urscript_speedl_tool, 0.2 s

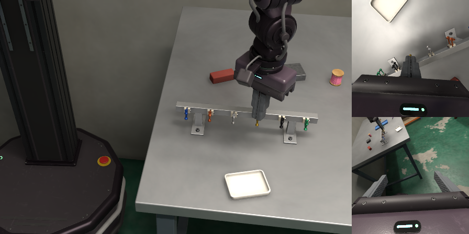R -541 576 686, 85 52 -12, -30 28 -91, 110. L 170 675 753, 0 100 -1, -76 0 65, 1. Camera 754, 0 67 74, 100 0 0

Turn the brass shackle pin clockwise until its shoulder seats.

speedl(in_tool([0.000, 0.000, 0.000, 0.00, 0.00, 0.00]), a=5) # right
rq_move(0) # right
speedl(in_tool([0.000, 0.000, 0.000, 0.02, -0.01, 0.03]), a=5) # left
rq_move(212) # left
